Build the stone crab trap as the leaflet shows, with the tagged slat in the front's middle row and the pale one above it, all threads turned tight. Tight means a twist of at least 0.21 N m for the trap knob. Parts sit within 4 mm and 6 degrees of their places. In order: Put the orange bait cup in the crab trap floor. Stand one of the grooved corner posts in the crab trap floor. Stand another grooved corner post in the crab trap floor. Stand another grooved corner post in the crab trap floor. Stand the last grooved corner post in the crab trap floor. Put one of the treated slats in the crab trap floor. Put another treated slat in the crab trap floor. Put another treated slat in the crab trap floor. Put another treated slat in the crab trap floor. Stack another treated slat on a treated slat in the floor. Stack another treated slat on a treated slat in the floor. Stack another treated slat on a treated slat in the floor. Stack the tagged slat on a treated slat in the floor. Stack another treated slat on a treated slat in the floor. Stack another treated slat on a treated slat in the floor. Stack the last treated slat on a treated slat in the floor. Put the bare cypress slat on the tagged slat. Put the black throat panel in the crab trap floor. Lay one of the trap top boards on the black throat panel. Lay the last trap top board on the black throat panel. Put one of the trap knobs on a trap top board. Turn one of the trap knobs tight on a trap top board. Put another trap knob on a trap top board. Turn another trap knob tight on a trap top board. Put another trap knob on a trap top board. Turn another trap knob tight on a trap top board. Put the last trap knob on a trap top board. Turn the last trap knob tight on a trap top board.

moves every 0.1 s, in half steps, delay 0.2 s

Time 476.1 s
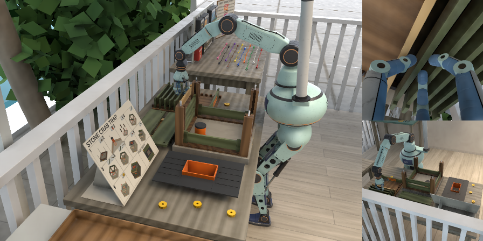C528 R506718757500600500404500528024t500480647i517510647m483510647e571603732

hold
Rt500505500i496497500m504497500
hold
Rt500505500i496497500m505497500
Rt500501500i495497500m505497500
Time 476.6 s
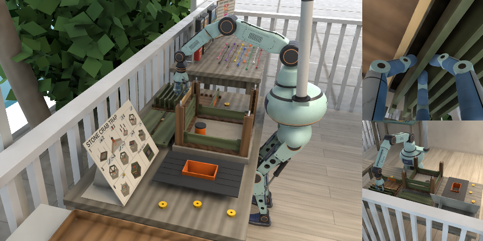C528 R506720757500600500404500528022t500481647i516510647m484510647e571604732

Ri500500499m505497499
Rt500500499m506496499
Rm506496499
Ri501500500
Rm505496499
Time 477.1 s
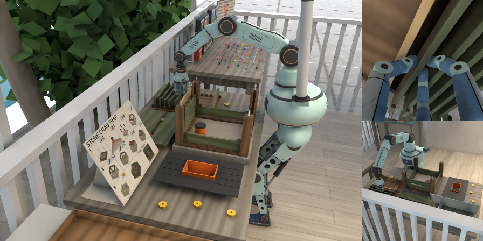C528 R506720757500600500404500528014t500483647i513508646m489507647e571604732

Rt500505498i497498499m505496497
Rt500511495i489494494m512492492
Rt500517492i482490489m518488486
R500496500t500517491i484490490m517487486
R500480500t500517491
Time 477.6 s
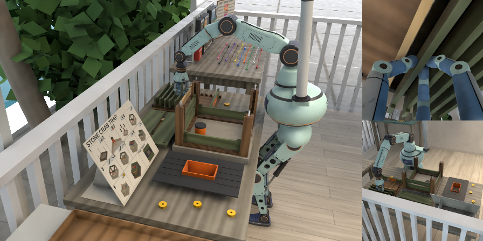C528 R506720757500600500404500528009t500483647i511507645m495506646e571604732

R500458500m515487488
R500434500
R500422500
R500430500
R500446500
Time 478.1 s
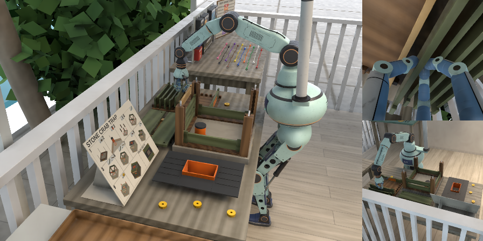C528 R506711757499600500404499528005t500484646i508506644m497506645e573598731

R500472500
hold
R500500500
hold
Rm514486488
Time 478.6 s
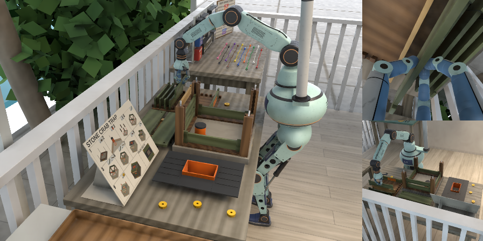C528 R506700757499600500404499528005t500484646i508506644m497505645e575592730

R501482498500494500500
R501452498500486500500
R502418494502476501500
R507390488503466499500
R513376477501458498500
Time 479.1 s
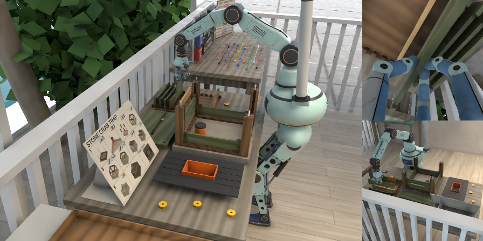C528 R506692756499600500402499520005t500484646i508505644m497505645e577589729

R522374466501456498500
R533388446501456498500
R543400427501454498500
R553422413501456496500t500517491m513486489
R562438400501458496500
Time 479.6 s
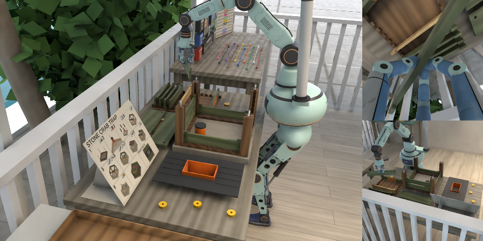C528 R513661746499600502402499481005t500484646i508505644m497505645e589569721

R570454396501460498500
R574462396501460498500
R580468398500460496500
R582472397500460496500
R586478398500460496500
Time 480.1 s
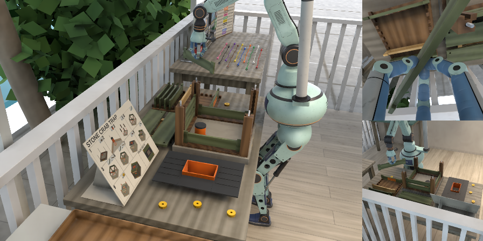C528 R531646719499600504417501444005t500484646i508505644m497505645e608551708

R589484401500462496500
R591496402500458496500
R590512404500454496500
R576538420500452496500
R554566444500456496500m512485489
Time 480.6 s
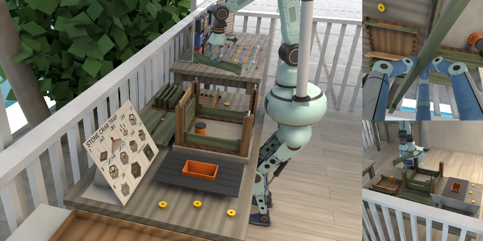C528 R555643692500600505444504417005t500484646i508505644m497505645e630542701

R529574468500468496500
R511564487
R503540497
hold
hold
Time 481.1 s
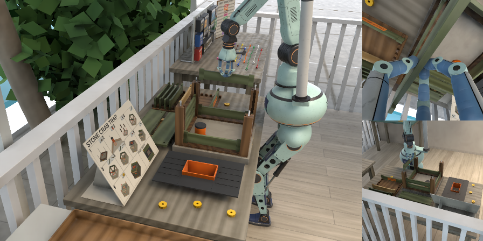C528 R565659682501600506470506405005t500484646i508505644m496505645e630542699

hold
hold
R498508499500496500500
R498514499498494499500
R500518500
